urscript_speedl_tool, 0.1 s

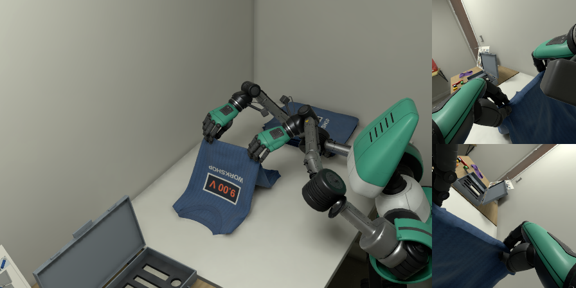R -48 1046 1532, -41 91 -4, -64 -31 -70, 2, tips 14 43 122, 16 60 125, 3 59 125, -13 54 122, -28 55 109. L 89 1046 1446, -47 87 18, 77 30 56, 0, tips 19 -43 123, 21 -59 127, 4 -56 125, -12 -52 120, -28 -51 109. Base. Camera 1255, -2 57 82, 100 4 0

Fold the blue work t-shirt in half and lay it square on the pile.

speedl(in_tool([-0.007, 0.007, -0.018, -0.03, -0.13, 0.06]), a=5) # right
rq_move(255) # right
set_thumb([0.000, 0.000, 0.000]) # right
set_index([0.000, 0.000, 0.000]) # right
set_middle([0.000, 0.000, 0.000]) # right
set_ring([0.000, 0.000, 0.000]) # right
set_little([0.000, 0.000, 0.000]) # right
speedl(in_tool([0.003, -0.008, -0.024, -0.03, 0.02, 0.10]), a=5) # left
rq_move(255) # left
set_thumb([0.000, 0.000, 0.000]) # left
set_index([0.000, 0.000, 0.000]) # left
set_middle([0.000, 0.000, 0.000]) # left
set_ring([0.000, 0.000, 0.000]) # left
set_little([0.000, 0.000, 0.000]) # left
set_base([0.000, 0.000, 0.00])
